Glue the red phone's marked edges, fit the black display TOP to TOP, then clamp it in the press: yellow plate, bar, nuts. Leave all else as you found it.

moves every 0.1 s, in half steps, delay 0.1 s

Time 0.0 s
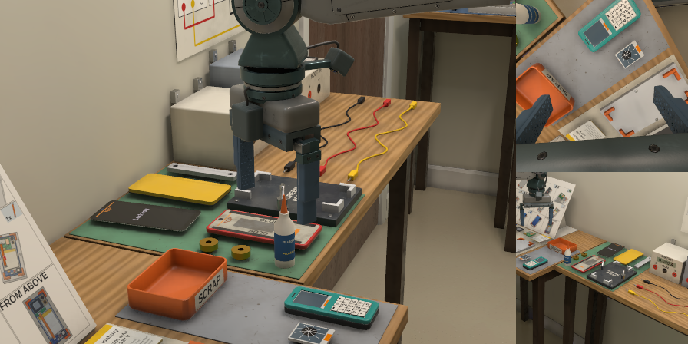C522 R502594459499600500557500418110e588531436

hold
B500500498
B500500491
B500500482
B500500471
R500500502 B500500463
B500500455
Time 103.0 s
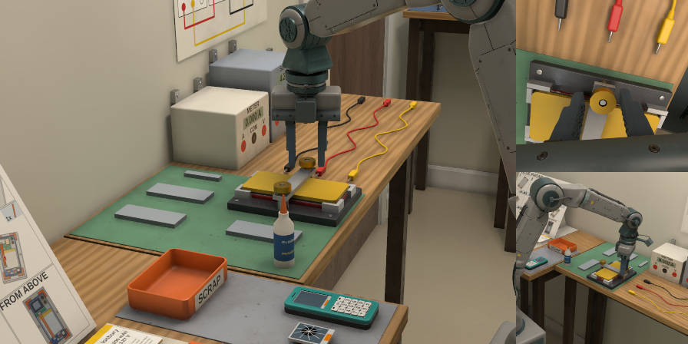C522 R517623563500600500599500510037e570538497

hold
R500500500
hold
R500500500500508502480
R500500500500548500500
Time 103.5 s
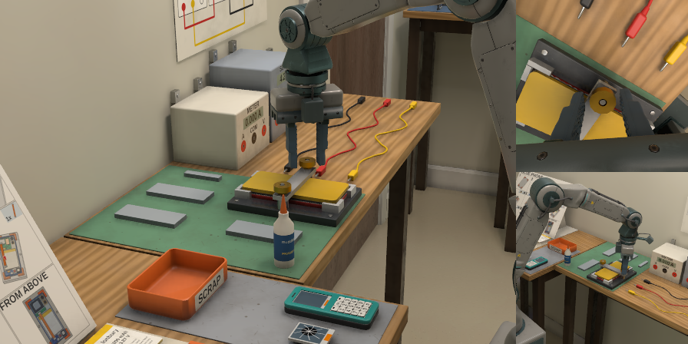C522 R517623562500600500598500520026e570537497

R500500500500590500500e484500488
R500500500500614500500
R500500500500620500500
R500500500500620500500
R500500500500620500500
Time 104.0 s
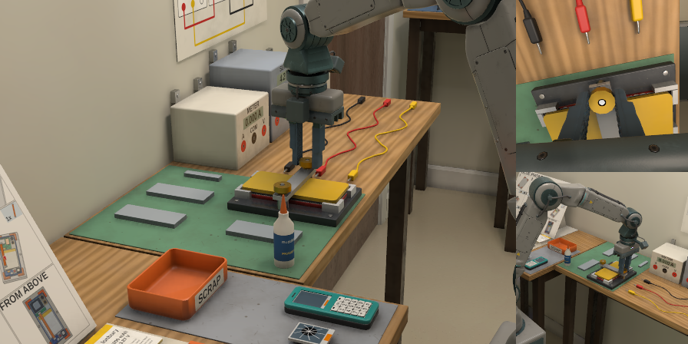C522 R517623563499600500574501432026e567537494

R500500500500620500500
R500500500500620500500
R500500500500620500500
R500500500500620500500
R500500500500620500500
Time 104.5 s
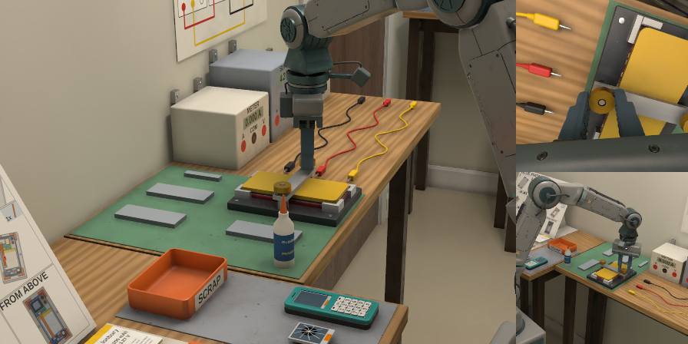C522 R517623563499600500486500401026e564538492

R500500500500618500500
R498500500500618500500
R498500500498620500500
R498500500498620500500e476506486
R498500500500620500500
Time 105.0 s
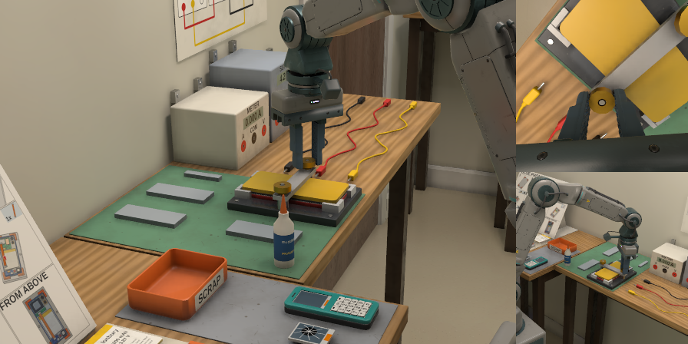C522 R517623563499600500406499465026e561538490

R498500500500620500500
R498500500500620500500
R498500500500618500500
R498500500500618500500
R498500500500620500500
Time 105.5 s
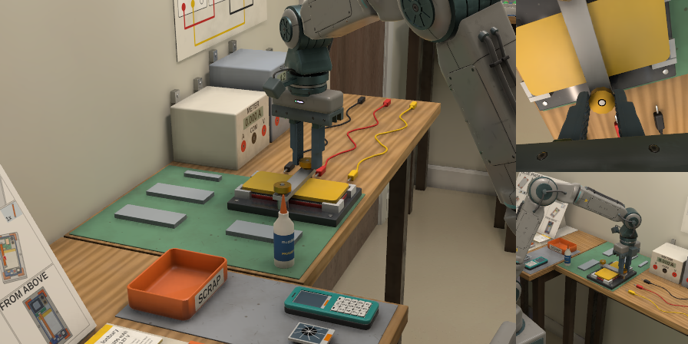C522 R518623563500600500424499565026e555540487

R498500500500620500500
R498500500500620500500e469512483
R500500500500620500500
R500500500500620500500
R500500500500612500500
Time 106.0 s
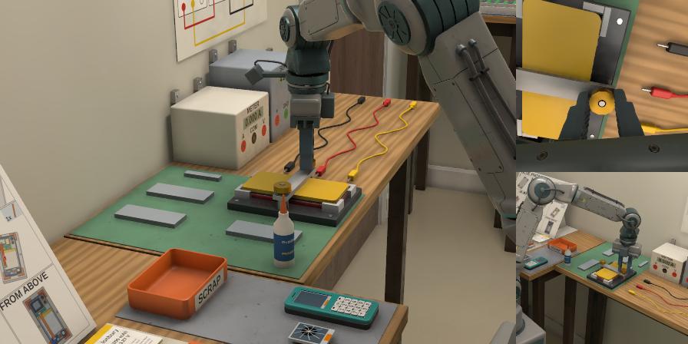C522 R517623563499600500522500598025e548542483

R500500498500572500500
hold
R500500498500504500500
hold
R500500500
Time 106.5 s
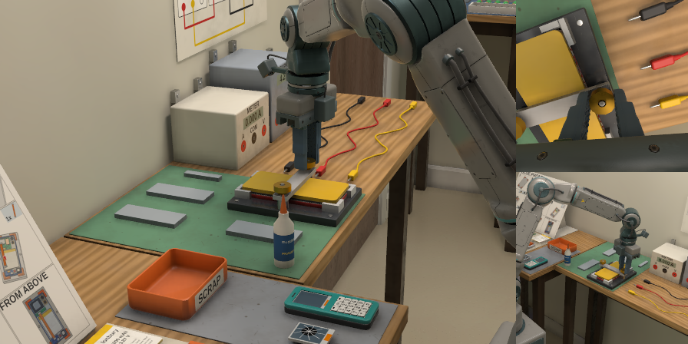C522 R517624563499600501561500579025e544544481

hold
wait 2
R500500498500452500512
R500500498500404500500
R500500498500380500500
R500498500500380500500
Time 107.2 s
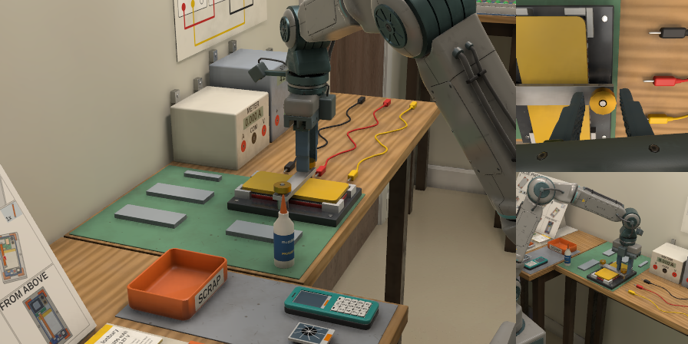C522 R517624562499600500522500598037e547543482

R500500500500380500500
R500500502500380500500
R500500500500380500500
R500498500500382500500
R502500500500382500500
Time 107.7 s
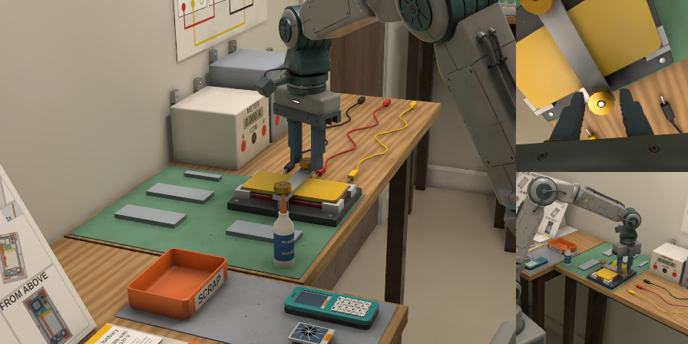C522 R517623562499600500418499557037e556540487

R500500500500380500500
R500500500500380500500
R500500500500380500500
R500500500500380500500
R500500500500380500500
